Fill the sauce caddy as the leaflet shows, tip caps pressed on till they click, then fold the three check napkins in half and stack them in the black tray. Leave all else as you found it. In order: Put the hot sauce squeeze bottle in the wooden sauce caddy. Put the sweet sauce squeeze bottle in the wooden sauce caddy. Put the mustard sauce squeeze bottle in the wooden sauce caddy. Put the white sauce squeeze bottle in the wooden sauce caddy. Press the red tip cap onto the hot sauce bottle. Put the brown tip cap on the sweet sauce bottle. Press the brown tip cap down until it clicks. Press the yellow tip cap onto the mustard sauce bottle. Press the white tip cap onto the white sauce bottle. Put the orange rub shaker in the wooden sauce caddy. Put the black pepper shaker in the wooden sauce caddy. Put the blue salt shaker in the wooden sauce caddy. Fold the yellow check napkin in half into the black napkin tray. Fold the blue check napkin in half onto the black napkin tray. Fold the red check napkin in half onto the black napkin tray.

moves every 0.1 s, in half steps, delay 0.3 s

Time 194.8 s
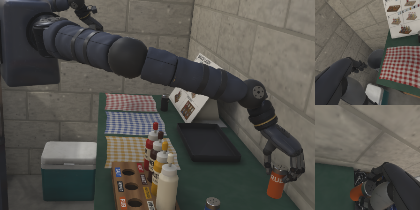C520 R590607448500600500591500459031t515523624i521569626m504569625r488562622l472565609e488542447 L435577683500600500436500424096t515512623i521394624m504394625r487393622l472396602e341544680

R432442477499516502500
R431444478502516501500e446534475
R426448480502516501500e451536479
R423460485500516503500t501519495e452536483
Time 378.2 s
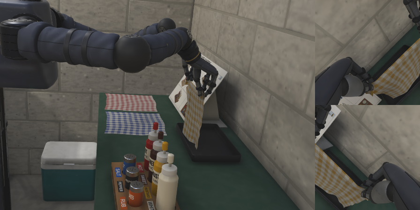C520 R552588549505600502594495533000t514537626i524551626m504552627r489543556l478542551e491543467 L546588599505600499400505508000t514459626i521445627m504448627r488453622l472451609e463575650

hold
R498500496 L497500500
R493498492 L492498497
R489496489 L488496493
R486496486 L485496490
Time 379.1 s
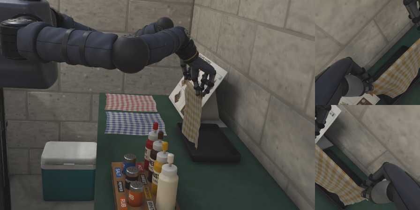C520 R550587547505600502594494533000t514537626i524551626m504552627r489543556l478542551e490543464 L543587597505600499400505508000t514459626i521445627m504448627r488453622l472451609e463575650

R473504473 L473504476
R472510471e482496465 L473510473
R472516468e482500465 L471516472e498512499
R474520469 L471520472
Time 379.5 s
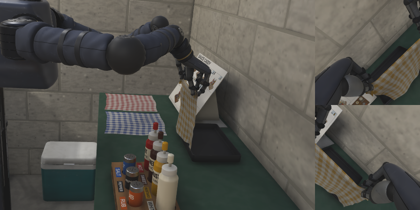C520 R544586543505600502594494533000t514537626i524551626m504552627r489543556l478542551e488543459 L538586593505600499400505508000t514459626i521445627m504448627r488453622l472451609e463576650

R474524472499500502500 L473522476
R471526475 L470528479
R471528482 L471528485
R470530486 L469530491
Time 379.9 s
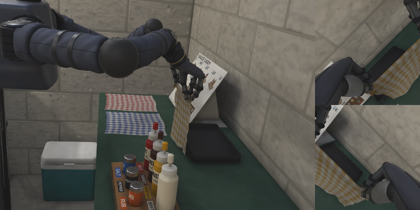C520 R539590537505600502594494533000t514537626i524551626m504552627r489543556l478542551e484543452 L532589587505600499400505508000t514459626i521445627m504448627r488453622l472451609e463578649

R469530491499500502500 L467532494
R467532494 L467532497
R467532494 L467532497500500503500
R468532492499500502500 L467532497
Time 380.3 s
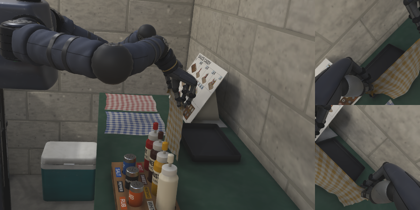C520 R532595534505600502594495533000t514537626i524551626m504552627r489543556l478542551e482546447 L526595584505600499400505508000t514459626i521445627m504448627r488453622l472451609e461582649

R468534492 L467532497
R467534494 L467534497
R467534494499500502500e493508492 L467534500
R468532495 L468532498500500503500
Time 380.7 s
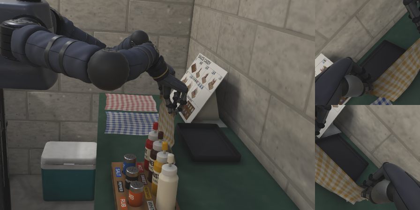C520 R525601533504600502594496533000t514537626i524551626m504552627r489543556l478542551e480549445 L519602583504600499400504508000t514459626i521445627m504448627r488453622l472451609e457586650

R468532495500500503500 L468534498
R469534494 L468536498
R469536494499500502500 L467534497500500503500
R469534494498500503500 L468534498
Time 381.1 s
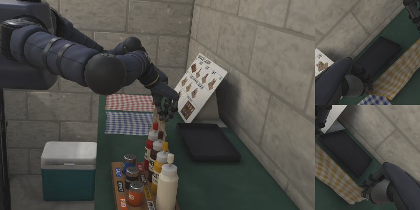C520 R519608532504600501594496533000t514537626i524551626m504552627r489543556l478542551e478551443 L512608582504600499400504508000t514459626i521445627m504448627r488453622l472451609e452590652

R469534494 L468534498
R469534494 L468534498502500501500
R469536494499500502500 L468534495
R469536494 L470534496500500503500e481508508
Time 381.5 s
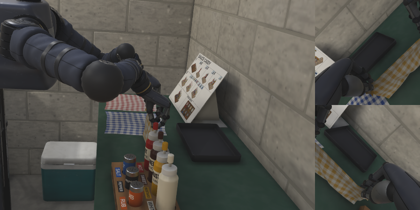C520 R512615531502600501594498533000t514537626i524551626m504552627r489543556l478542551e477555442 L505615581502600499400502508000t514459626i521445627m504448627r488453622l472451609e448594653

R469534494 L468536498
R468534495500500503500 L468534498500500503500
R467534494 L467534497
R467534494498500503500 L467534497500500503500
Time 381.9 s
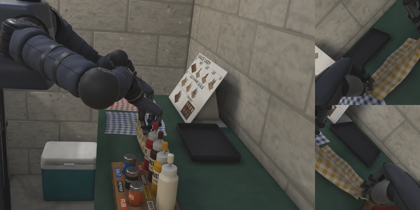C520 R506622530501600500594499533000t514537626i524551626m504552627r489543556l478542551e476559441 L499622580501600499400502508000t514459626i521445627m504448627r488453622l472451609e444597654

R467532494498500503500e497514500 L467534497502500504500
R468532495e497512500 L467532500
R468532495499500504500 L466532498500502503500
R465532496 L464532497500502503500
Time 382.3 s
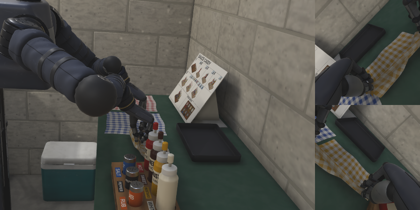C520 R499629529500600500594500533000t514537626i524551626m504552627r489543556l478542551e474564441 L492629579500600499400500508000t514459626i521445627m504448627r488453622l472451609e439600655

R465532493498500503500 L465532496502500504500
R465532493 L467532497
R468530495499500504500 L470530496500500503500
R471528495 L470528499500500503500
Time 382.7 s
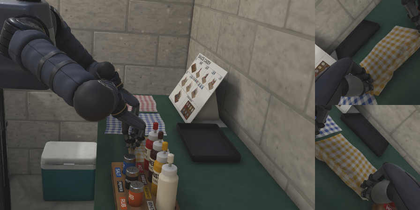C520 R492635528498600500594502533000t514537626i524551626m504552627r489543556l478542551e473567441 L485635578498600500400498508000t514459626i521445627m504448627r488453622l472451609e434602656

R474524495 L473524499500500503500
R475522496499500502500 L476520499500500503500
R478518495498498503500 L478518498502500504500
R482514496498498503500 L480514500502500504500
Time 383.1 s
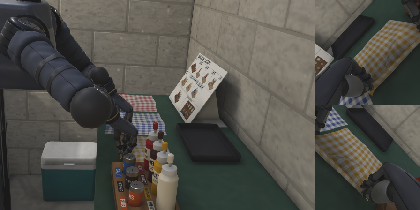C520 R485641527496600499594504533000t514537626i524551626m504552627r489543556l478542551e471571441 L479641578496600500400496508000t514459626i521445627m504448627r488453622l472451609e430605656

R485512496 L486510499500500503500
R490508497499500502500 L489508501
R494504498 L492506501
hold
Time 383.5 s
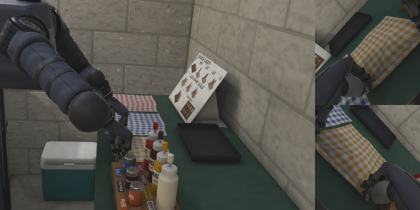C520 R481644527495600498594506534000t514537626i524551626m504552627r489543556l478542551e470574441 L475644577494600500401494508000t514459626i521445627m504448627r488453622l472451609e427606655

L499504502
Le505494504
R498502499
hold
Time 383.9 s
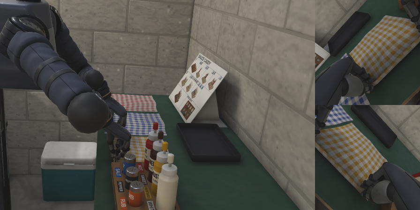C520 R480644527494600498594506534000t514537626i524551626m504552627r489543556l478542551e470575441 L473644577494600500401494508000t514459626i521445627m504448627r488453622l472451609e427607655

hold
R497502498 L498502503i499516494
Rt503519493i498493497m502493495r500499502l500499501 L496502502t502484494i499511496m500504497r499496500l499496500
R497502498t502505497i500504499m502504497r501497506l501498505 Lt501499498i499500498m500495498r499489501l499492500
Rt501503499i500503500m502502499r500498507l500499506 Lt500501499i499502499m500499499r500493500l500495500
